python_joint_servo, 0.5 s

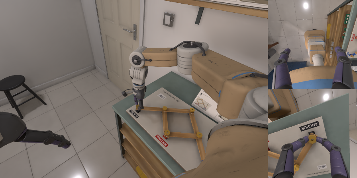R joints 78 42 -93 67 -76 -5 136, 438 -388 65, 0 0 -100, 94 -35 0, 18, tips 0 -18 145, 0 17 146. L joints 127 2 -89 104 -81 36 -74, 284 48 350, -1 0 -100, 0 -100 0, 126, tips 0 75 146, 0 -74 147. Torso joints 582. Base. Head -40 42. Camera 81 -56 638, 57 -48 -67, -64 -77 0
right.servo_j([1.359, 0.724, -1.620, 1.178, -1.326, -0.080, 2.380])
right.gripper.move(0.018)
right.move_thumb(0.000, -0.018, 0.145)
right.move_index(0.000, 0.017, 0.146)
left.servo_j([2.223, 0.028, -1.560, 1.820, -1.418, 0.635, -1.294])
left.gripper.move(0.126)
left.move_thumb(0.000, 0.075, 0.146)
left.move_index(0.000, -0.074, 0.147)
torso.move(0.582)
base.move(0.000, 0.000, 0.000)
head.move(-0.700, 0.735)

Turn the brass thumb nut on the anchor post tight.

right.servo_j([1.359, 0.726, -1.618, 1.181, -1.327, -0.082, 2.390])
right.gripper.move(0.036)
right.move_thumb(0.000, -0.027, 0.146)
right.move_index(0.000, 0.026, 0.146)
left.servo_j([2.223, 0.028, -1.559, 1.821, -1.418, 0.635, -1.294])
head.move(-0.698, 0.735)
